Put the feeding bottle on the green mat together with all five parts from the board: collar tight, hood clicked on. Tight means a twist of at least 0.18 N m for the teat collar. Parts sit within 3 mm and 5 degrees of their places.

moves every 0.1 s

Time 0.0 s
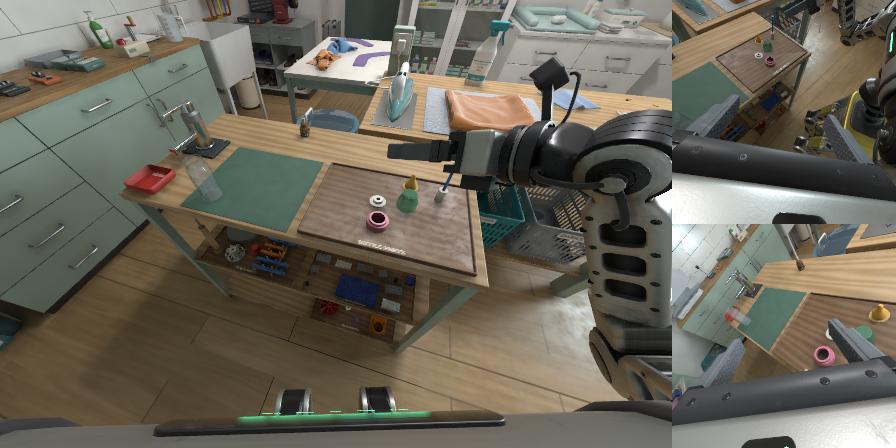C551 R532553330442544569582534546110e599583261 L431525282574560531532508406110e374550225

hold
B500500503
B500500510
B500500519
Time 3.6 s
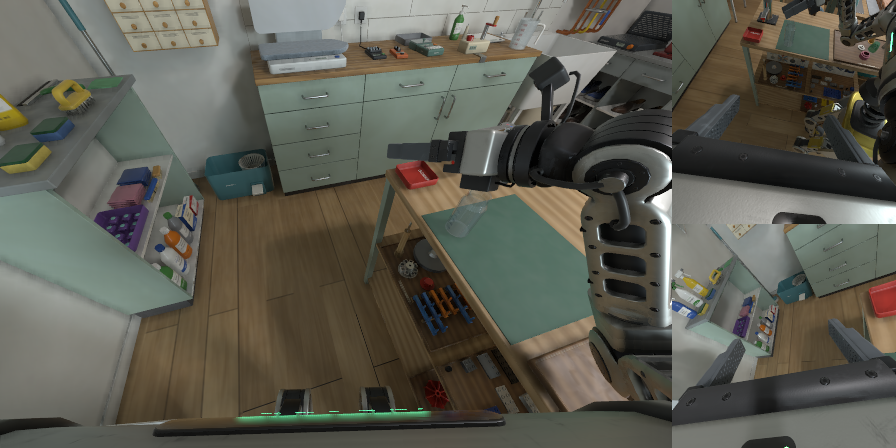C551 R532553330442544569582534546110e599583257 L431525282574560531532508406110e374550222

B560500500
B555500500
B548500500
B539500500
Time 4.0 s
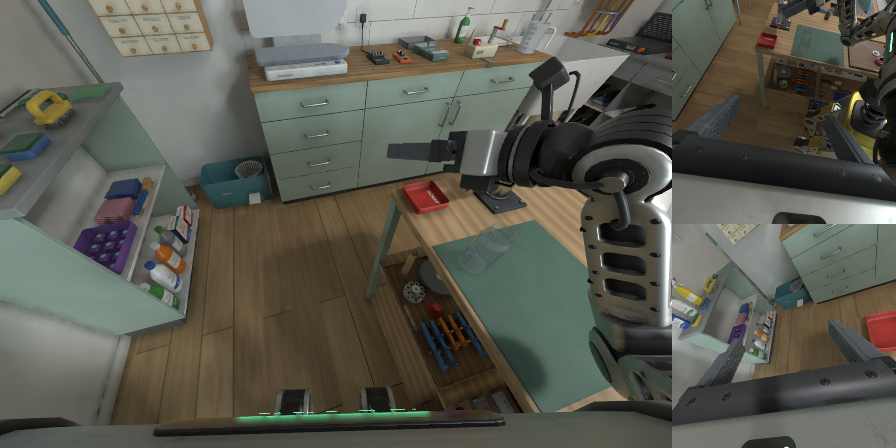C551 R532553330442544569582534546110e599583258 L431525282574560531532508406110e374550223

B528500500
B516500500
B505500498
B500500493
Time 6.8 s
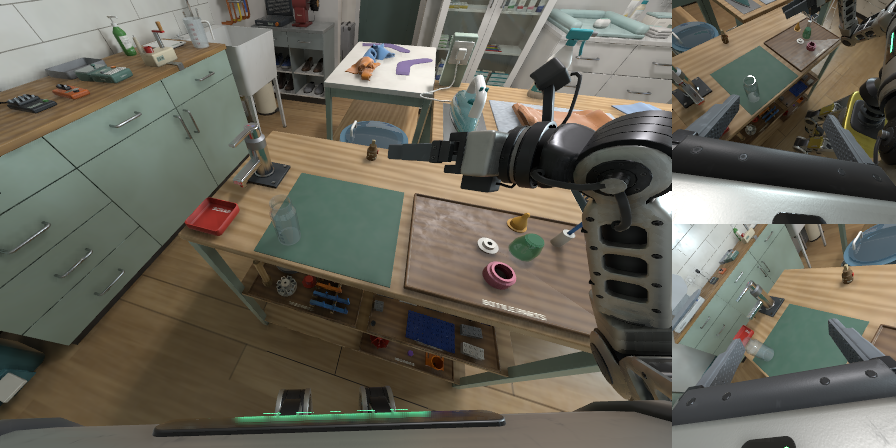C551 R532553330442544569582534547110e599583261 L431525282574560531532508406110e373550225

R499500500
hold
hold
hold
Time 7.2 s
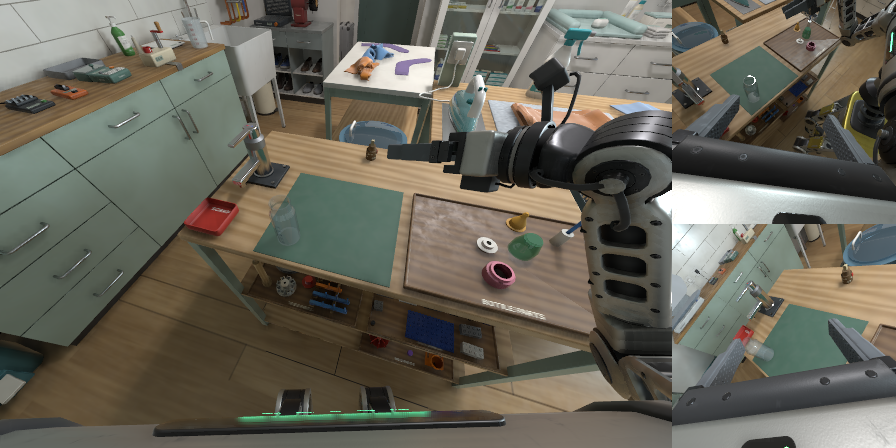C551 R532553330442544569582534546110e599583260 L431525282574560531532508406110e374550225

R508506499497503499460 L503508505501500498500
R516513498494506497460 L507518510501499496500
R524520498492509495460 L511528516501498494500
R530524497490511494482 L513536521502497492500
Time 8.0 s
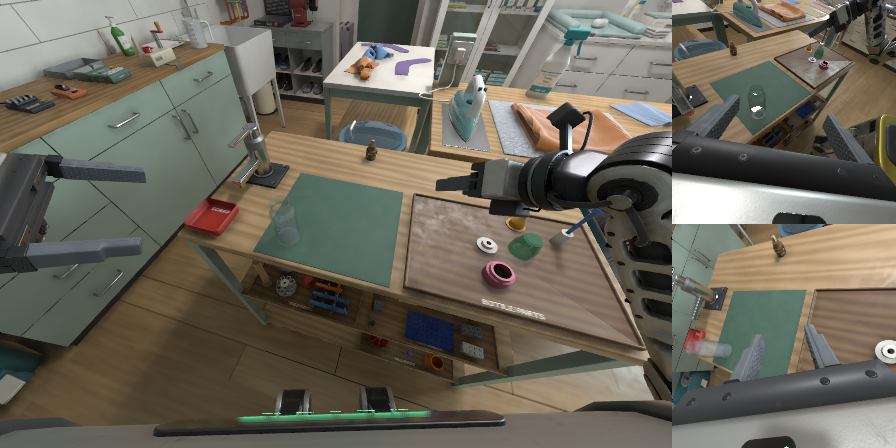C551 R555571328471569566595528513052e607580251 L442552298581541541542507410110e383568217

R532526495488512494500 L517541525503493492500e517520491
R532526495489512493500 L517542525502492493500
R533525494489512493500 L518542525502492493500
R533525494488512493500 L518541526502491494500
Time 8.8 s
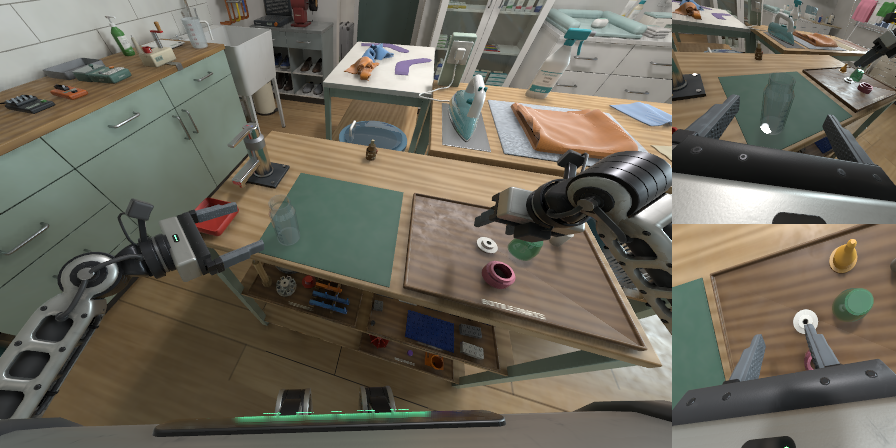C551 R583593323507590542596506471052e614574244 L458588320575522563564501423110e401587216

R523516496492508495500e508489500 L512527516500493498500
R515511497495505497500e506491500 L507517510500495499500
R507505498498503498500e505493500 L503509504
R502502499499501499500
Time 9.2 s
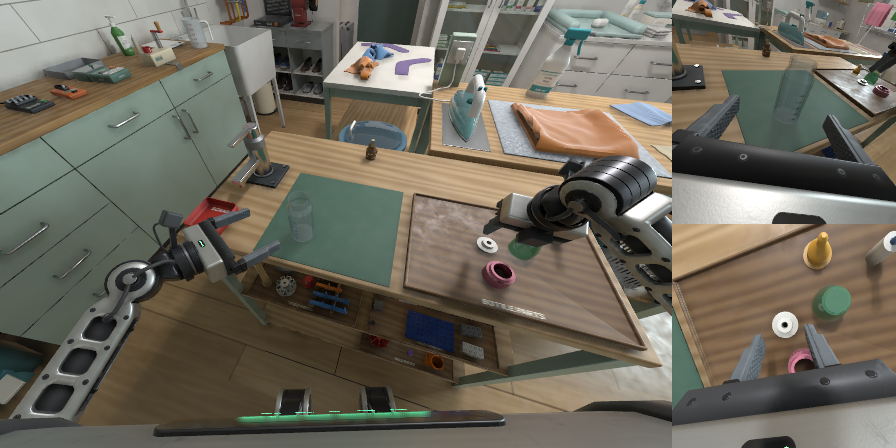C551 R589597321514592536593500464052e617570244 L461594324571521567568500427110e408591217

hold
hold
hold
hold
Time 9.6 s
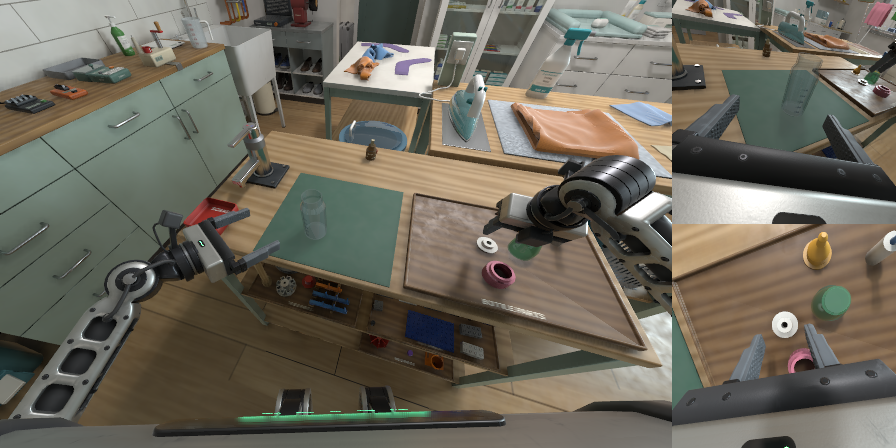C551 R589597321513593535593500464052e617570244 L461594324571521567568500427110e408591217

hold
hold
R501509504500500500487 L509500502
R503518508 L520500505
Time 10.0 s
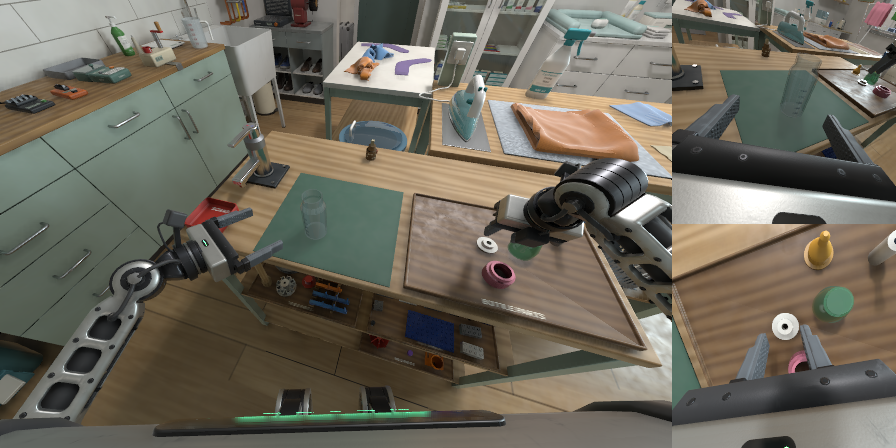C551 R589600323514593535593500464039e617570244 L463594324571521567568500427110e408592217

R504523509 L529500507
R503523508 L532500506
R502518505 L527499505
R501512502 L519499504
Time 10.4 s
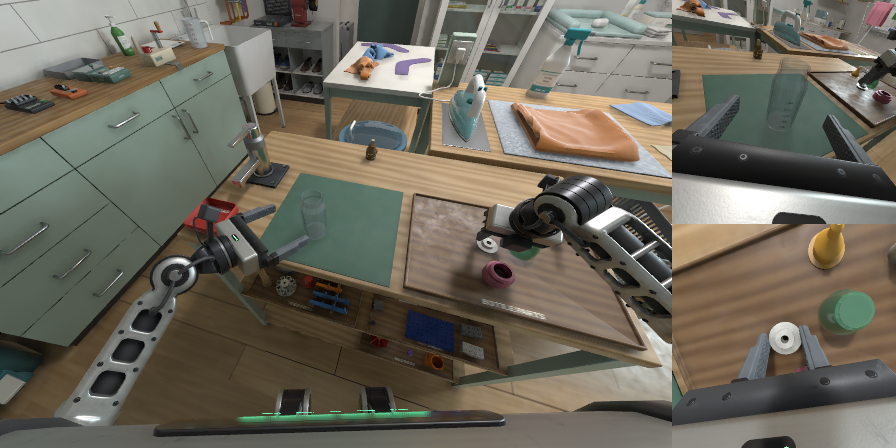C551 R590609326513593535593500464039e615573243 L476594327571521567568500427110e414596222

R500506500 L509500501
R500503500 L502501500
hold
L500500500
R500499500500500500461
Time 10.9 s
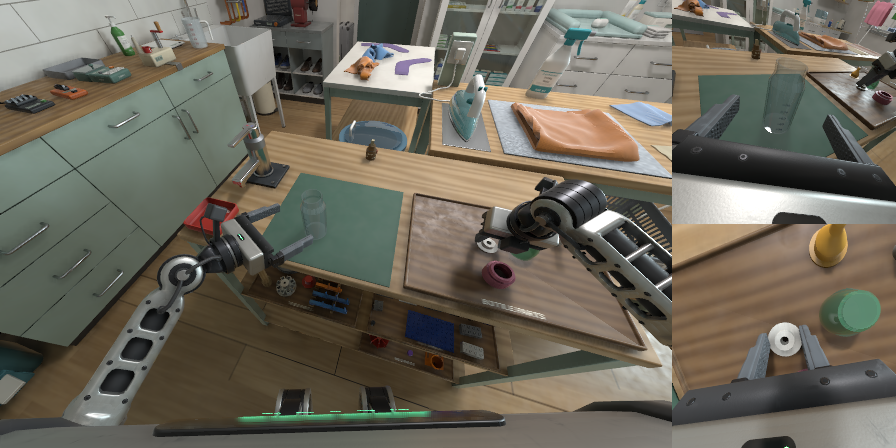C551 R590610326513593535593500464039e615573243 L477594327571521567568500427110e416597223

hold
R500500500
hold
hold
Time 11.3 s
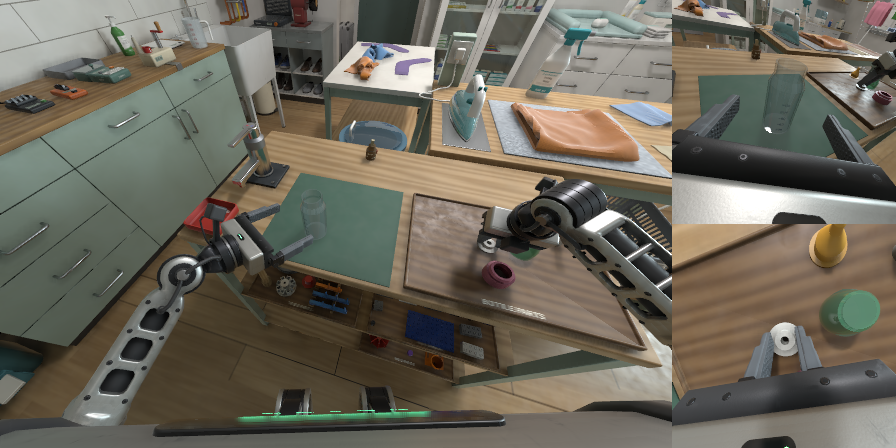C551 R590610326513593535593500464025e615573243 L477594327571521567568500427110e416597223

hold
hold
hold
R500489500500499500500 L507502506
R499477500500498500500 L514504513
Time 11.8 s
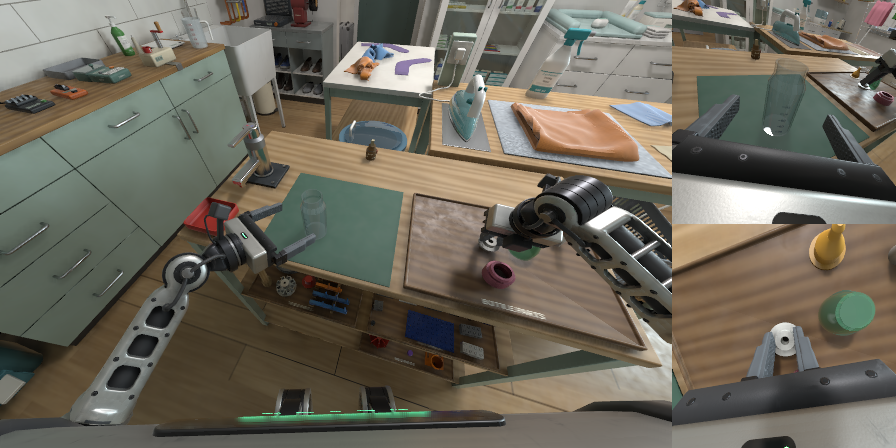C551 R590607326513593535594500465025e615572243 L479595329571521567568500427110e417597224

R496471501500496500500 L518505517
R490469502500495500500 L520506519500500499470
R476471503500493500500 L519506517
R461474505500491500500e495495532 L516505514
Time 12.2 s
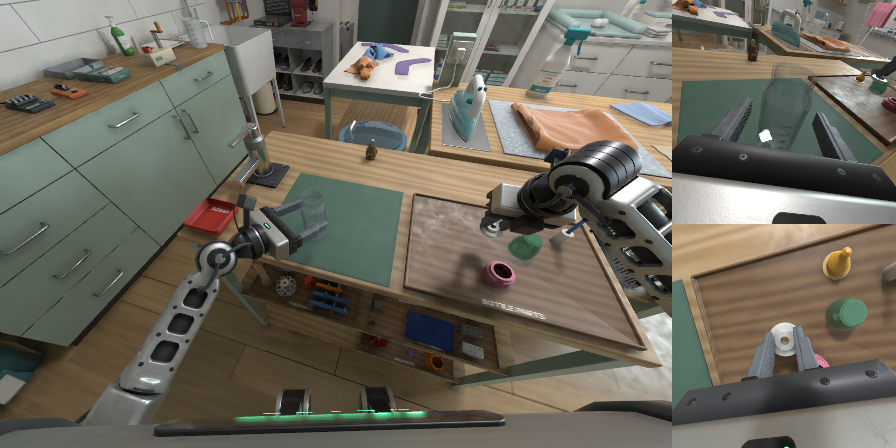C551 R582594327510593537597500474025e616570250 L487597337572520567568500427080e424600233

R452477506500491500500e494489539 L511504511
R450480506500492501500e491487541 L508502508
R449483506500492501500e487488542 L504502504
R448484507500491501500e483487543 L502501502500500500460
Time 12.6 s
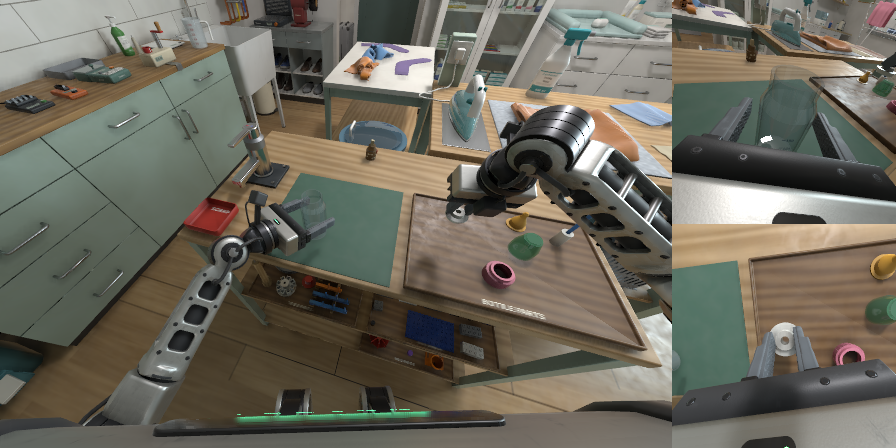C551 R560585329505592538599500487025e612565268 L490598340572521567568500427080e427601236

R448484507500491501500e479484543 L501500501500500500460
R448485506500492501500e476481542 L500500500500500500460
R448486506500492500500e475478540 L500501500500500501490
R448486507500492500500e472475538 L500501500500500501490
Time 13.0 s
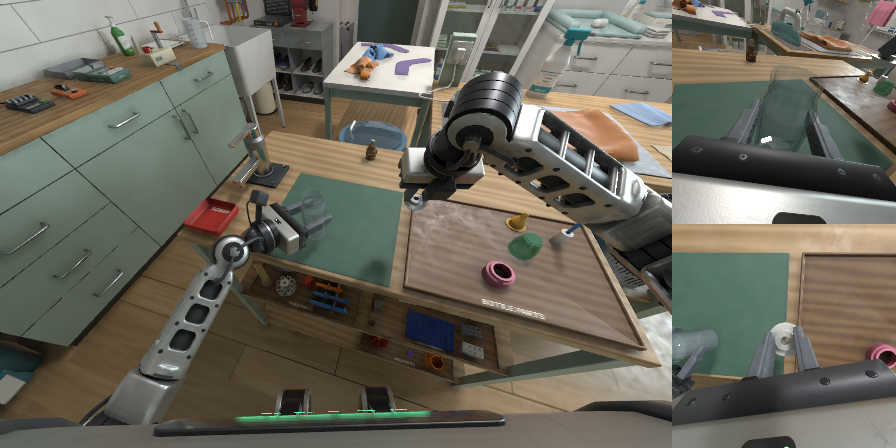C551 R537579332501593538600499500025e601557287 L491598340571521567568500427057e428601237

R448486507500492501500e472473534 L499500500500500500490
R449487506500492501500e470469531
R450488506500492501500e468468527
R451488506500492500500e465478522
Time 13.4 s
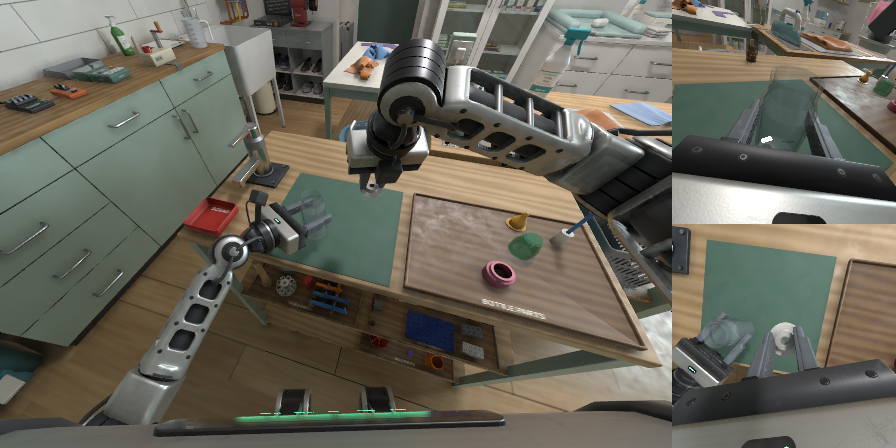C551 R514573335496593538599500511025e587543301 L490598340571521567568500427057e428601237

R452490505500491500500e460488518
R453492505500491501500
R454493506500492501500
R458497505500492501500
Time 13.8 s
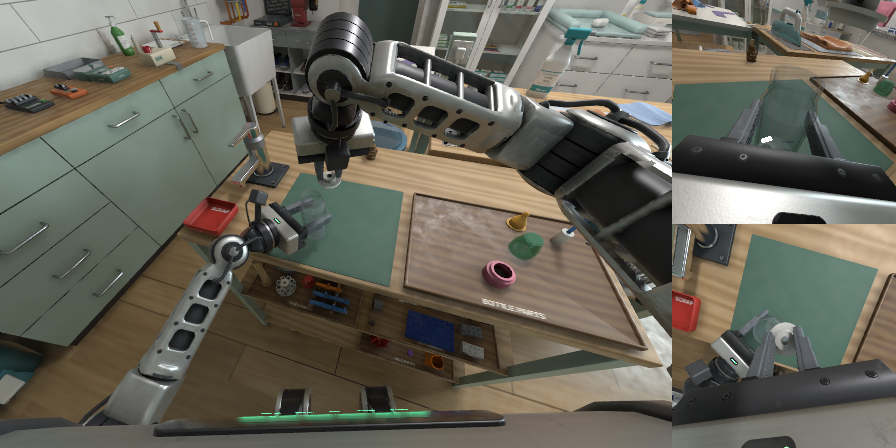C551 R494569337491593536597500524025e569539307 L490598340571521567568500427057e428601237

R469505503501493500500
R481513502501494500500
R491518501500496501500
R498518500500497501500
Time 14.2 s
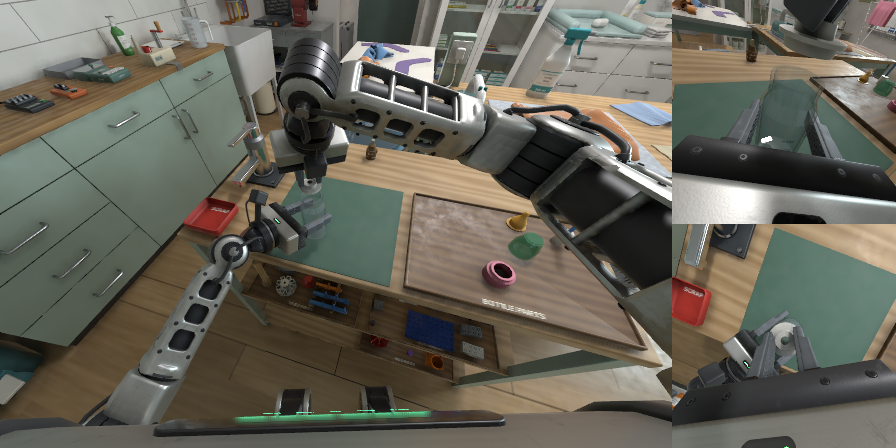C551 R486575338488593536595500532025e562540308 L490598340572521567568500427057e428601237

R501511500
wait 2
R500500500
R500501500
R500504500
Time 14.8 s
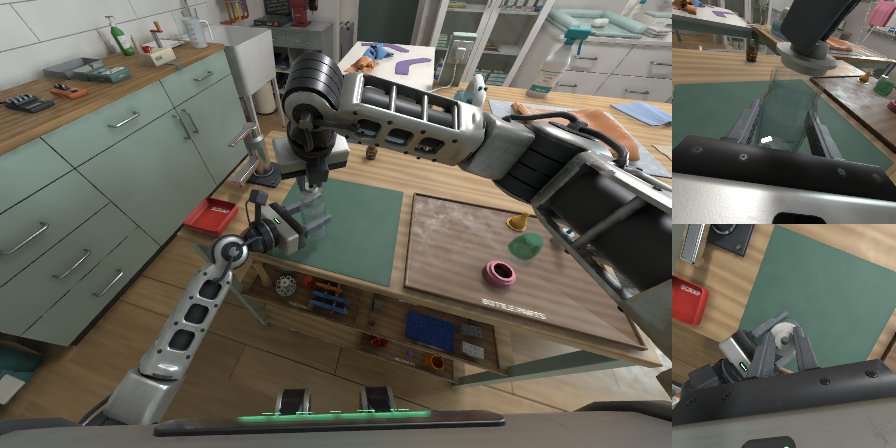C551 R486577338487593536595500533025e563542308 L490598340572521567568500427057e428601237

R499508500500500499500
R500510501
R500510500
R500506500
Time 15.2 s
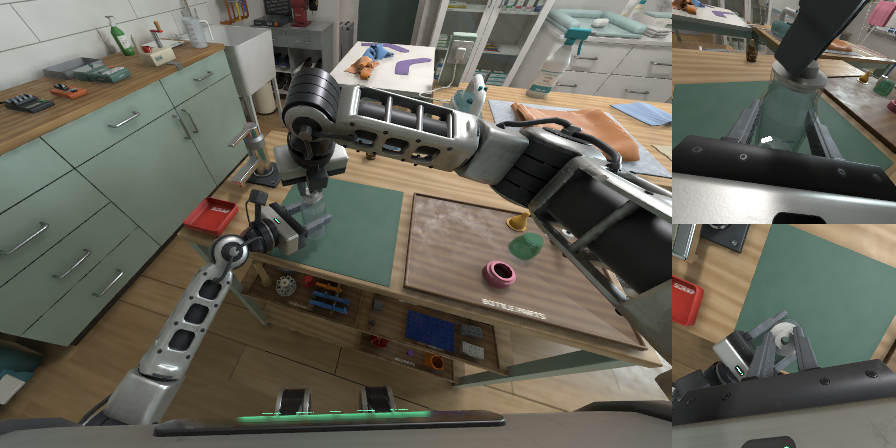C551 R486581338488593536595499533025e563544307 L490598340572521567568500427057e428601237

hold
hold
R500501500499500500516
hold
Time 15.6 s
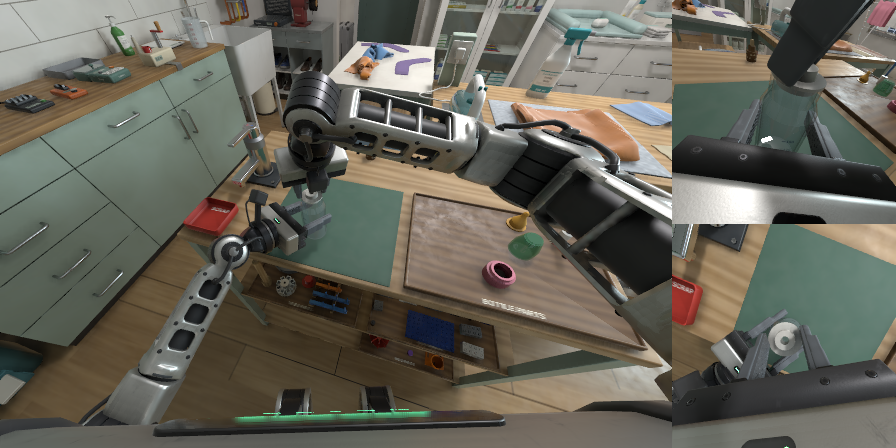C551 R486582338488593535595500533041e563544307 L490598340572521567568500427057e428601237

hold
hold
R500494500
R500484500501501500500
R504479500501503500500
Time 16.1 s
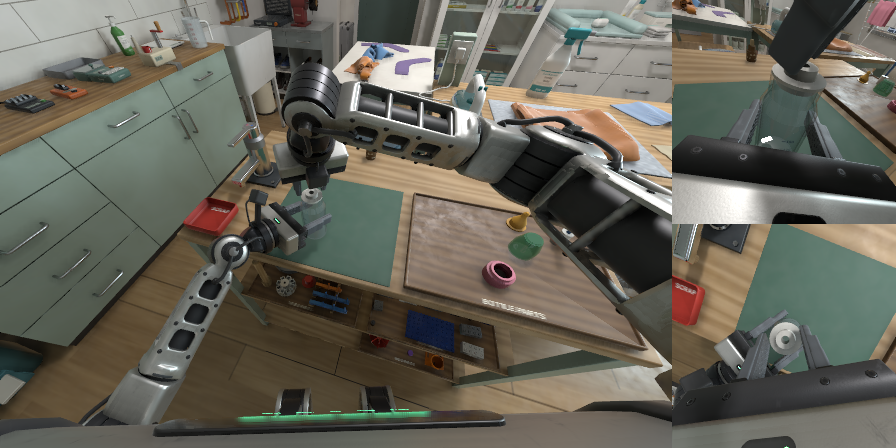C551 R486578338488593536595500532041e562542308 L490598340572521567568500427057e428601237

R512483499500505500500
R525488498500507500500
R540491497500509500500
R549494495500510500500
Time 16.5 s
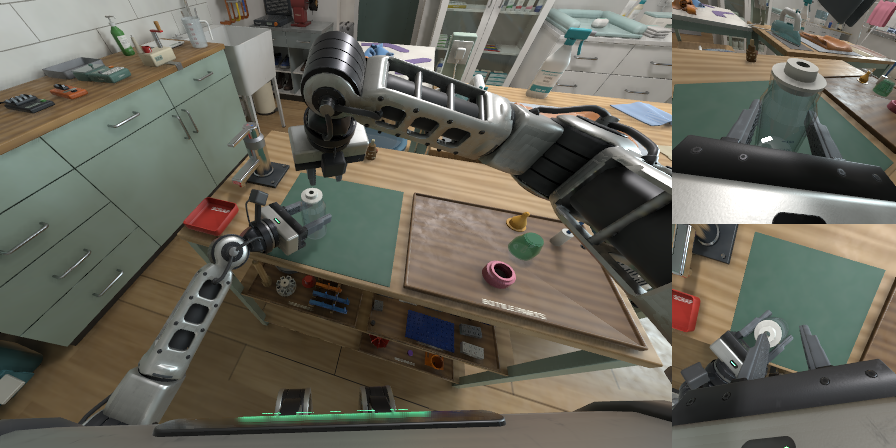C551 R497572337492592537598500522041e571540307 L490598340572521567568500427057e428601237

R553496494500510500500
R554496494500511499500
R555497495500511499500
R555498495500511500500
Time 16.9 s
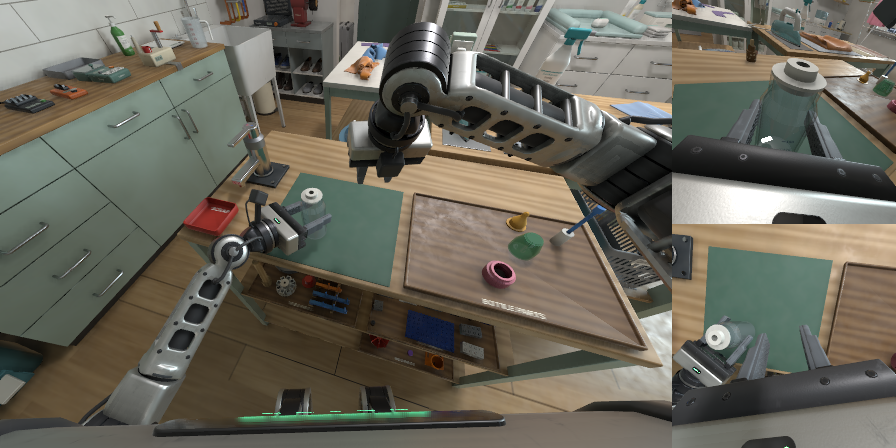C551 R521570335498592539600499506041e590540300 L490598340572521567568500427057e428601237

R555498494500511500500
R555498494500510499500
R554497494501510499500
R554498494501511500500
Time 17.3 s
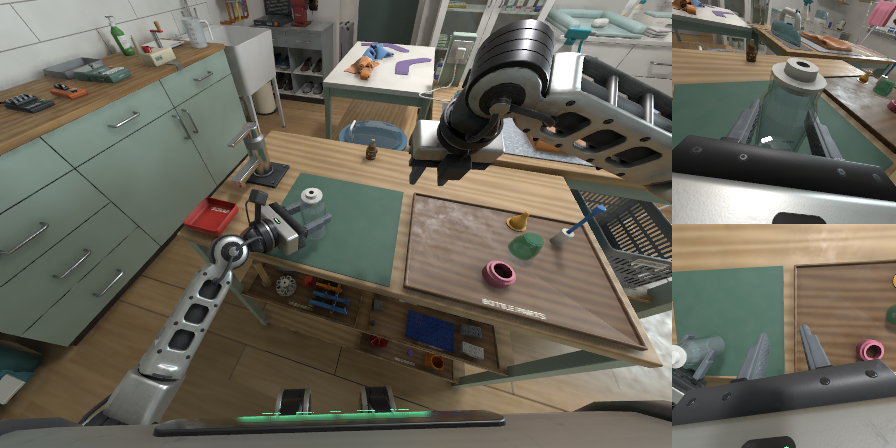C551 R545569332504592539599500490041e608539287 L490598340572521567568500427057e427601237

R554499494500511500500
R554498495500510499500
R553498495500510499500
R553499494500510500500
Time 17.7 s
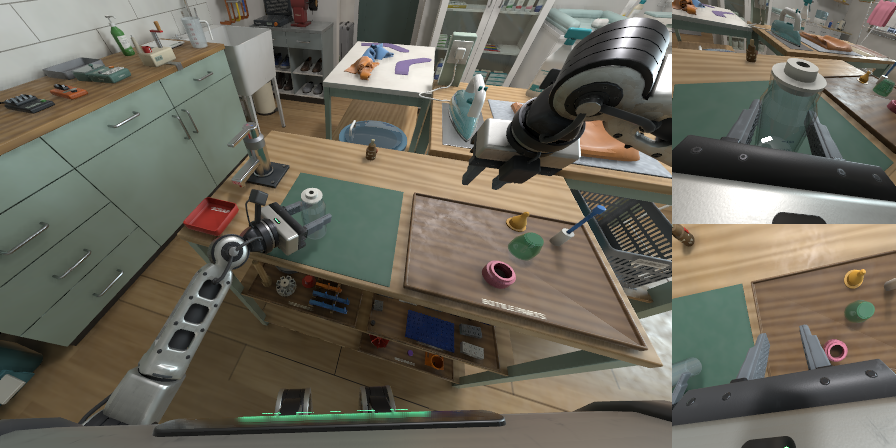C551 R569569330511592539597499474041e621536270 L490598340572521567568500427057e428601237

R554499494500510500500
R554498494500510500500
R553498494501511500500
R553499495501511499500
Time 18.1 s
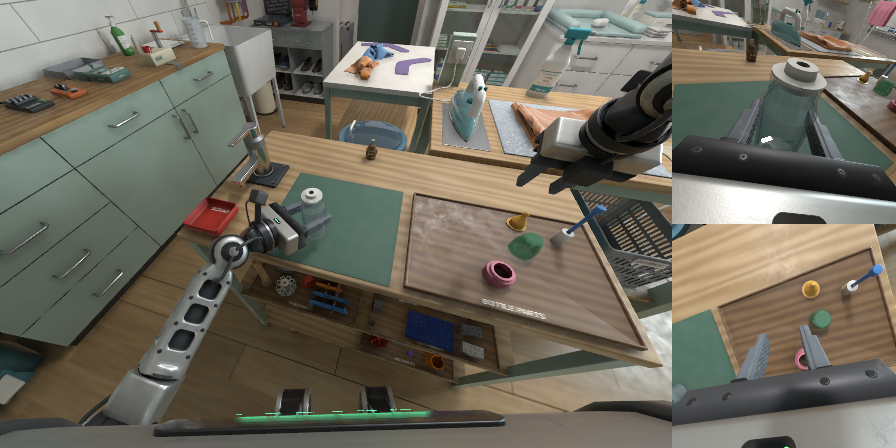C551 R593568327517591537591500459041e628531251 L490598340572521567568500427057e428601237

R552500495500510499500
R552500495500510500500
R552500494501510500500
R549500495501510499500
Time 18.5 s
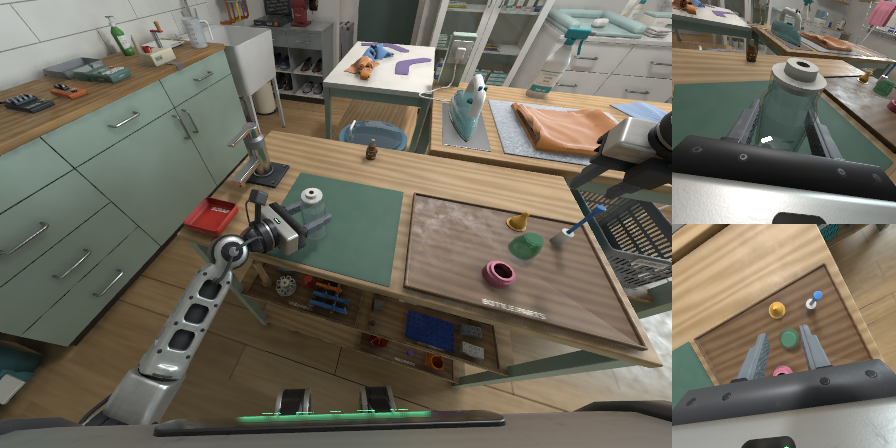C551 R617568325522591535584500445041e630526239 L490598340572521567568500427057e428601237

R543502496500509500500
R533505498500507500500
R519509501501505499500
R508509503500503499500
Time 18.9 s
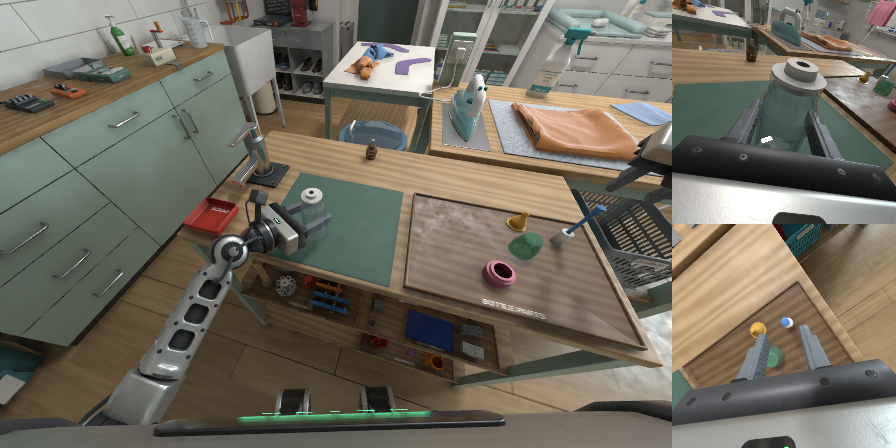C551 R631570324526591532577500436041e630525236 L490598340572521567568500427057e427601237

R502504502500501500500
hold
hold
hold
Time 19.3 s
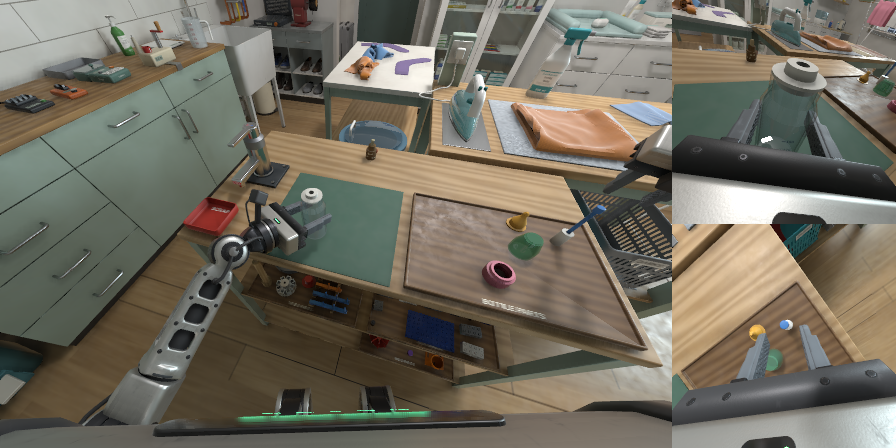C551 R632571325527591532577500436041e630525236 L490598340572521567568500427057e428601237

R502509504500500500494
R505518507
R506523508
R506523507
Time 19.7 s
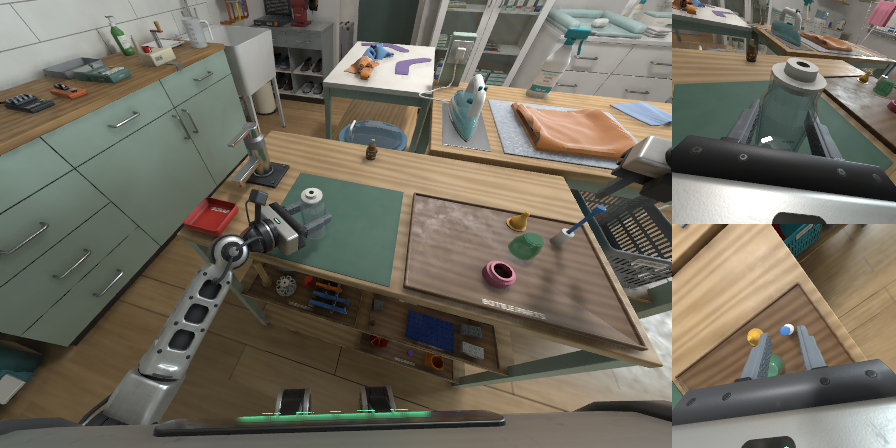C551 R633578327527591532577500436035e630526238 L490598340572521567568500427057e428601237

R503517505
R501511502
R500506500
R500503500
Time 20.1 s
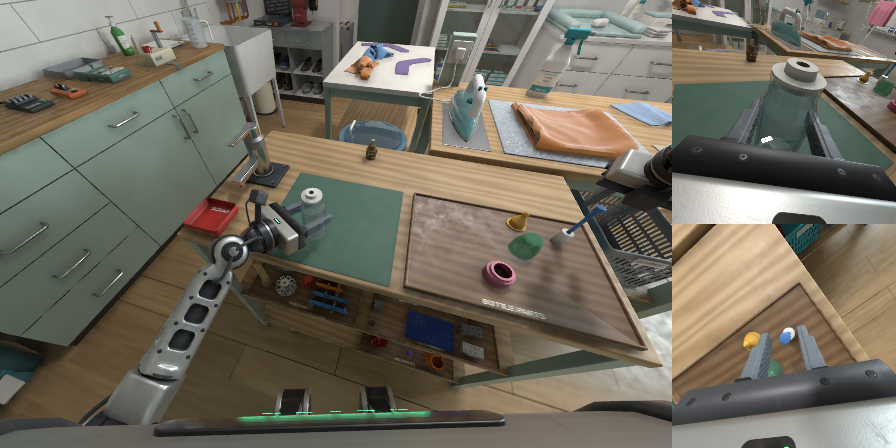C551 R634583328527591532577500436035e630527240 L490598340572521567568500427057e428601237

hold
hold
R500500500500500500465
hold
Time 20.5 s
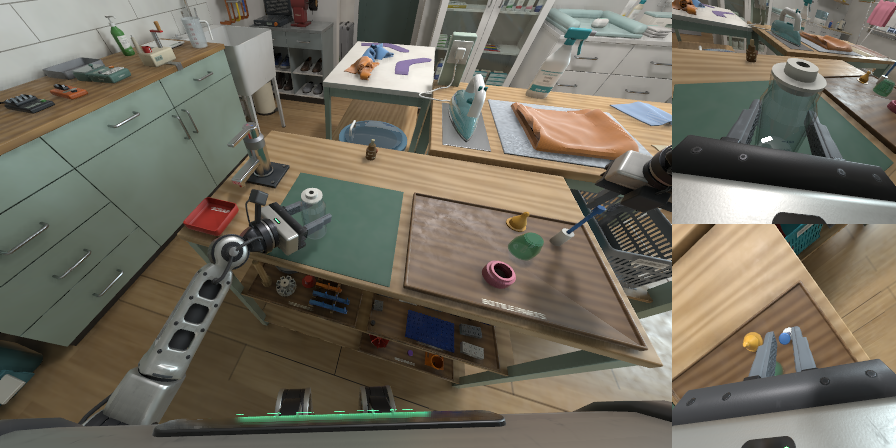C551 R634584329527591532577500436014e630527240 L490598340572521567568500427057e428601237

R500501500
hold
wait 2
R500490500
R500479500
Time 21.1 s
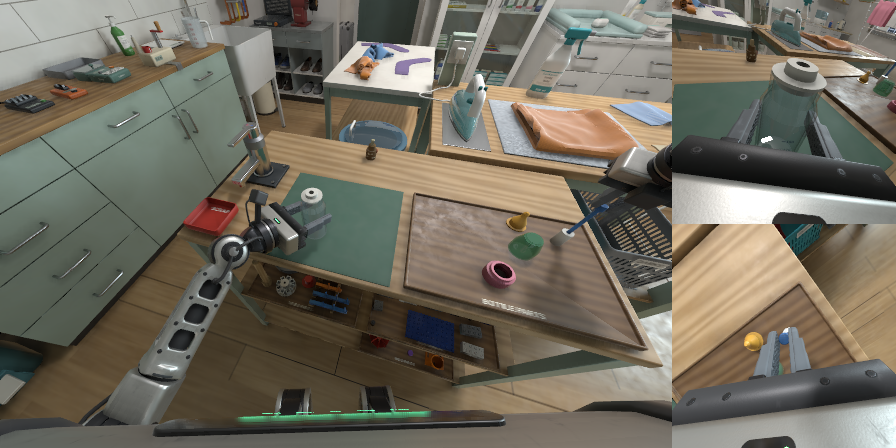C551 R634581328527591532577500436013e630527240 L490598340572521567568500427057e427601237

R500471500
R500470500
R498473500500499500500
R493477501500497500500
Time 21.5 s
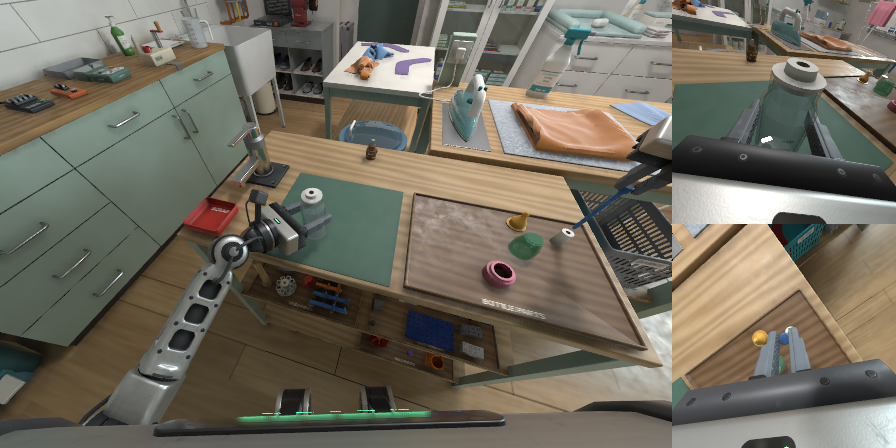C551 R634568328526591533577500437013e630526240 L490598340572521567568500427057e428601237

R480483502500495500500
R465489503500493500500
R454492504500491500500
R449492504500490500500
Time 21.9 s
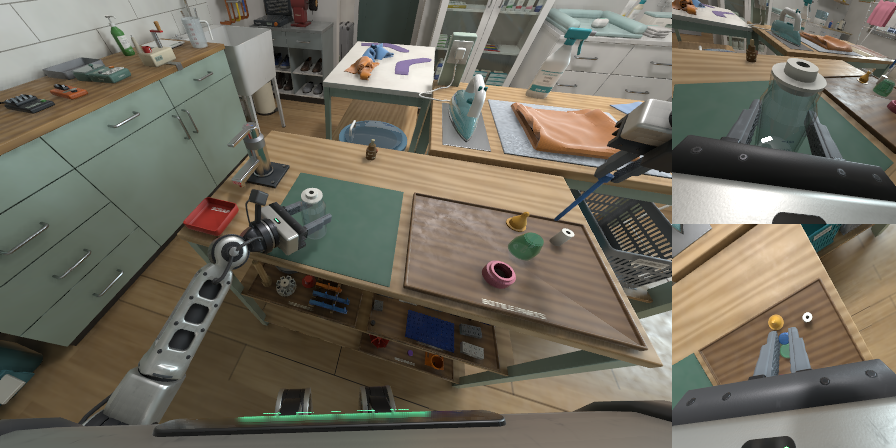C551 R617563330522591536584500446013e630528243 L490598340572521567568500427057e428601237

R447492504500489500500e498505521
R446492504499489500500e495504525 Le504499498
R446492504499490500500
R447492504500490500500 L500501500
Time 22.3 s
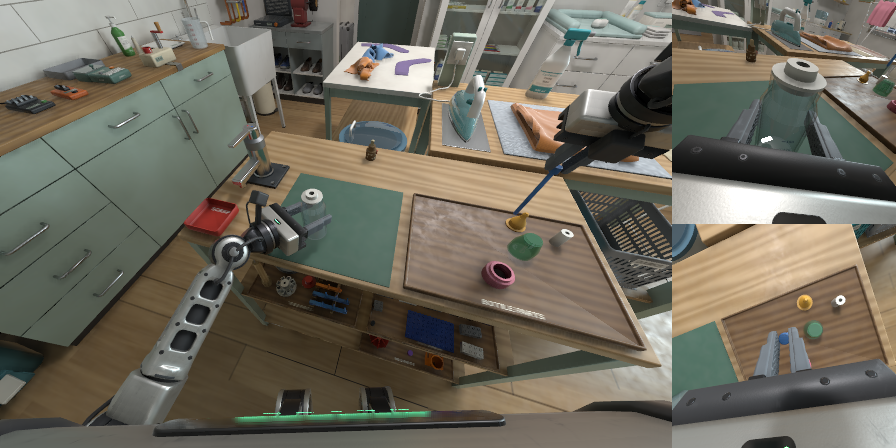C551 R593560331517591538592500461013e628531255 L491599340572521567568500427057e429601236

R447493504500489501500
R446493504500489501500
R446493504500490500500
R446492504500490500500e479501539
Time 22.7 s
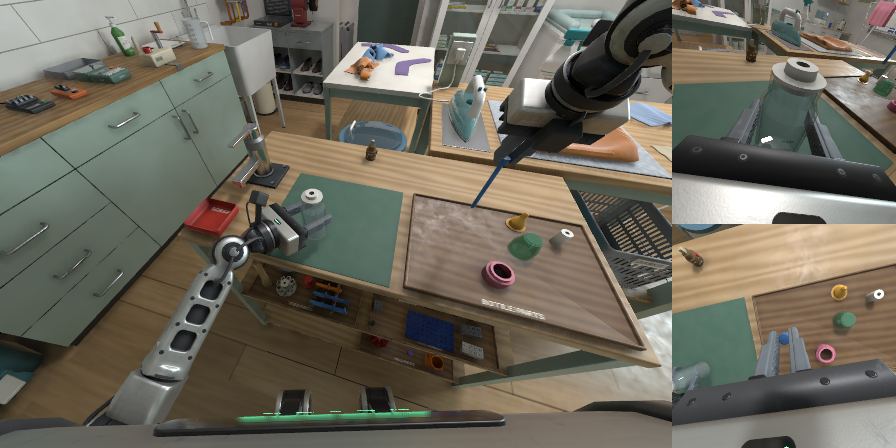C551 R569557333510591541597500476013e621534271 L491599340572520567568500427057e429601236

R446493504500490500500e476497538
R447493504500490500500e475490535
R448493504500490501500e475482531
R448493503500490501500e471484529
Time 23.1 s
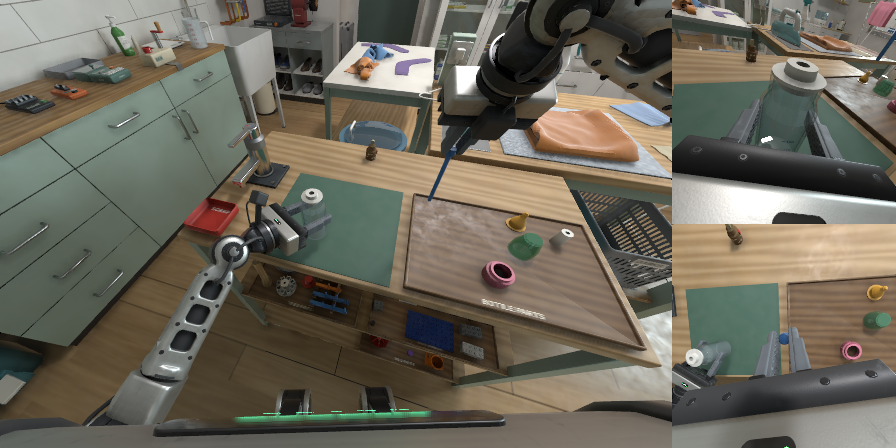C551 R546553334504591542600500491013e609529287 L491598340572520567568500427057e429601236

R448493503500490500500e469485528
R449494503500490500500e467482525
R450494503500490501500e466485522
R450494503500490501500e464492521
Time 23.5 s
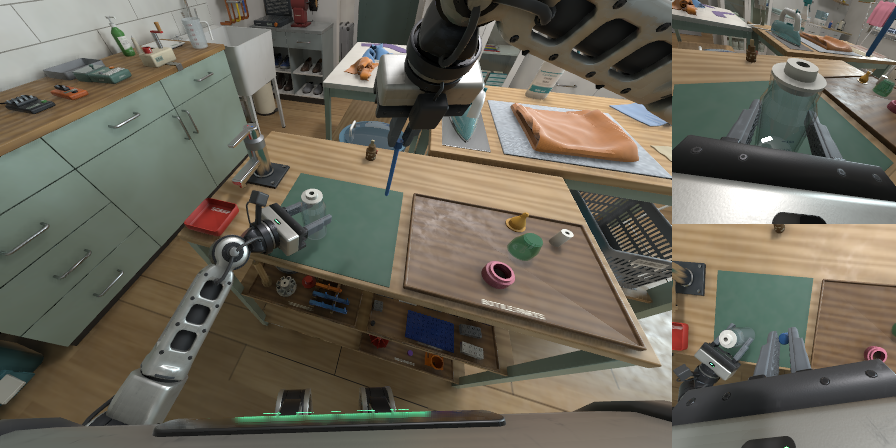C551 R523551335497591542600500506013e594522299 L491599340572520567568500427057e429601236

R451494503500490500500
R452494503500490500500
R453494503500490501500
R454495503500491501500
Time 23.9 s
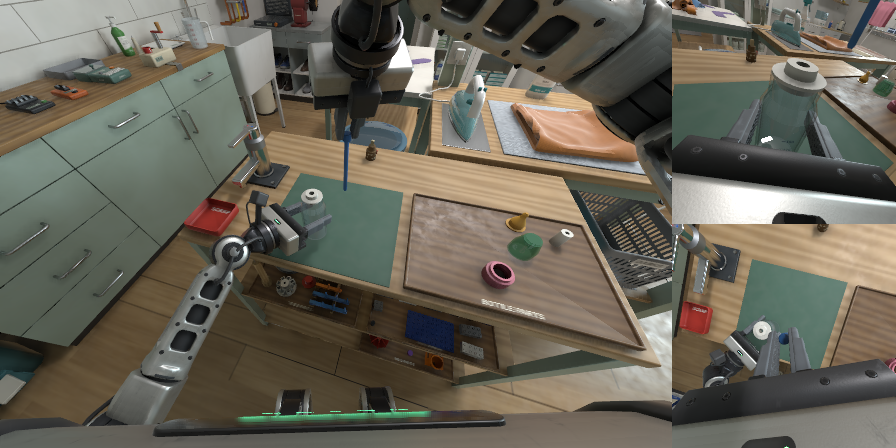C551 R501548337491591540598500521013e577520306 L491599340572520567568500427057e429601236

R456496503501491500500
R461498503501492500500
R474502502500494501500
R487506501500496501500
